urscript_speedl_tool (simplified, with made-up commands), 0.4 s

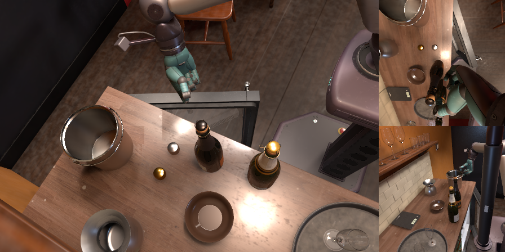R -94 615 315, 33 45 -83, -19 89 41, 30, tips 16 16 107, 16 78 107, 6 43 74, -10 41 66, -21 39 60. Camera 1855, -13 92 38, 99 14 0

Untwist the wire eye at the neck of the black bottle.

speedl(in_tool([-0.011, 0.057, 0.016, 0.91, -0.16, 0.01]), a=5)
rq_move(175)
set_thumb([0.000, 0.000, 0.000])
set_index([0.000, 0.000, 0.000])
set_middle([0.000, 0.000, 0.000])
set_ring([0.000, 0.000, 0.000])
set_little([0.000, 0.000, 0.000])
